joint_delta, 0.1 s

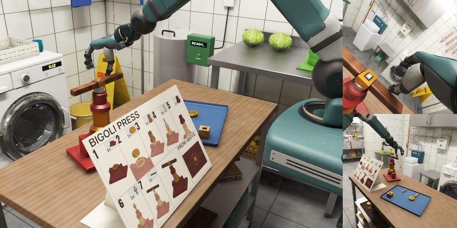R joints -13 35 93 0 0, 731 167 277, 26 6 -96, 94 21 26, 55, tips 15 12 125, 21 82 126, 4 82 125. Torso joints 725. Base. Camera -86 809 617, 56 -70 -44, -78 -63 3

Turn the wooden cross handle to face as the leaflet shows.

R502482532488498501t500500500i500500500m500500500 B500500500
